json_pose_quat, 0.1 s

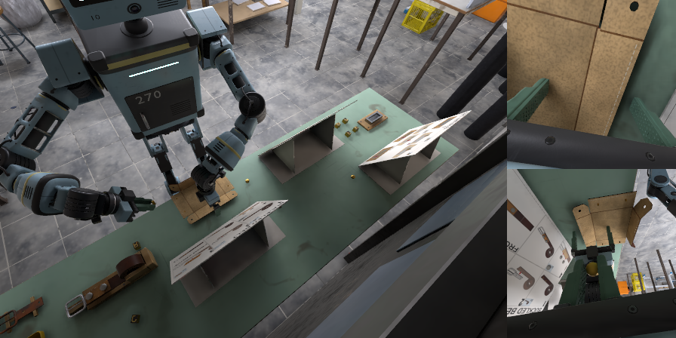R 453 -203 1015, -2 65 -76, -99 -13 -9, 17. L 451 1 816, 3 0 -100, 100 9 3, 109. Base. Camera 932 -102 1795, -46 30 -83, 50 86 3
{"right": {"position": [0.453, -0.203, 1.015], "rotation": [0.258, -0.717, 0.606, 0.230], "gripper": 0.017}, "left": {"position": [0.451, 0.001, 0.816], "rotation": [0.012, 0.673, 0.740, 0.009], "gripper": 0.109}, "base": [0.000, 0.000, 0.000]}

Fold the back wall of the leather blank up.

{"right": {"position": [0.453, -0.202, 1.014], "rotation": [0.258, -0.716, 0.606, 0.230], "gripper": 0.000}, "left": {"position": [0.446, -0.001, 0.811], "rotation": [0.007, 0.673, 0.740, 0.001]}}
